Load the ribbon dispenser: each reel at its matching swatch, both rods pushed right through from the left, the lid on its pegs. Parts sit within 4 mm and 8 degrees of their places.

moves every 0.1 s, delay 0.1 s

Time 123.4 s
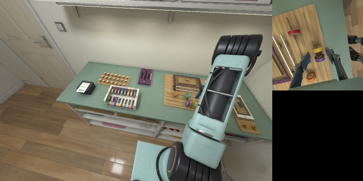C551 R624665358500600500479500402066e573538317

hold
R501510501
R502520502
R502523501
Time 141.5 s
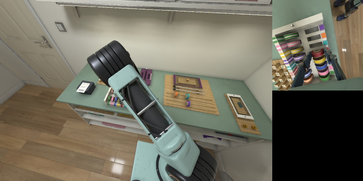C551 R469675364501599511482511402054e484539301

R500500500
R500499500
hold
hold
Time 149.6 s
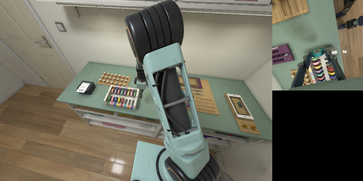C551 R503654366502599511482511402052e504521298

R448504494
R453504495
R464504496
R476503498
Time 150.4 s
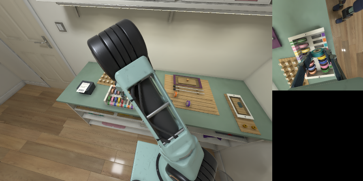C551 R477656363501599511482511402052e492526294

R500501500
R500508500
R500515500
R500522500
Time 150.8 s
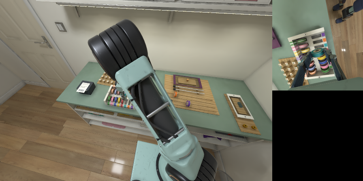C551 R477658363501599510482510402052e491528296

R500524500
R500520500
R500515500
R500512499
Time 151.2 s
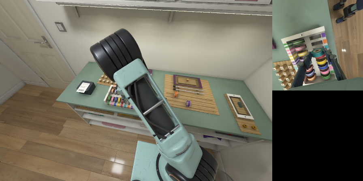C551 R477668363501599510482510402052e489533300

R500511500
R501511500
R500512500
R500509500
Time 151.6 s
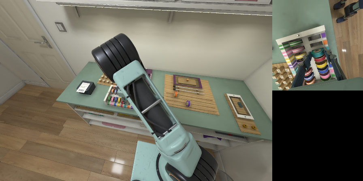C551 R477673363501599511482511402052e488536302

R500505500500500499510
R500501500500500500507
hold
hold
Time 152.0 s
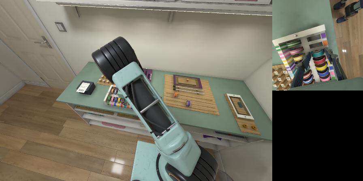C551 R477675363501599510482511402059e488537303

hold
hold
hold
R500484500
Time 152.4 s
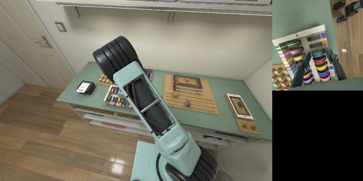C551 R477675363501599510482511402059e488537303

R501467500500500500507
R508456501
R518457503
R532471507
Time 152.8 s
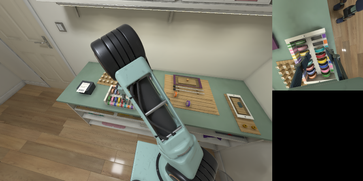C551 R481658364501599511482511402066e493526296

R547486509499500499500
R555496510
R555500510499501500500
R554501510
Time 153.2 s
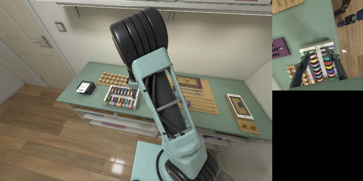C551 R503654368501599510481510402066e505522300

R553501510
R555501510
R554501510499501500500
R554501510
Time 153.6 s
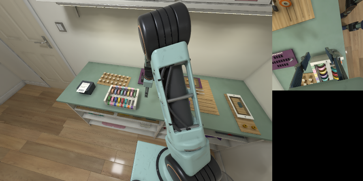C551 R527655373501600509481509402066e517522307

R554501510
R554501510499500499500
R553502510
R553502510500501500500
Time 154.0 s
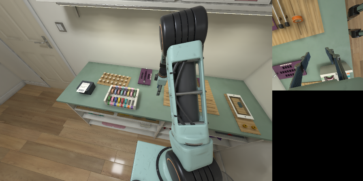C551 R551655378502600508481508402066e529525313

R553503510500501500500
R553507510
R553512510
R550516510500501500500
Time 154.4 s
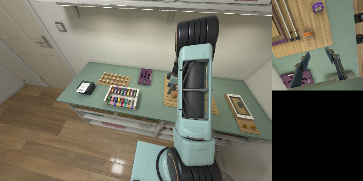C551 R574658383501600507480507402066e542531319

R544518508
R534517506
R524513504
R512507503
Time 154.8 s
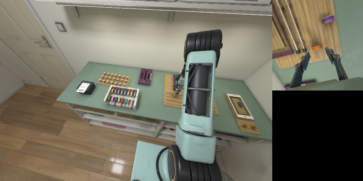C551 R590665386501600507479507402066e552540325

R504502501
hold
hold
R498509499
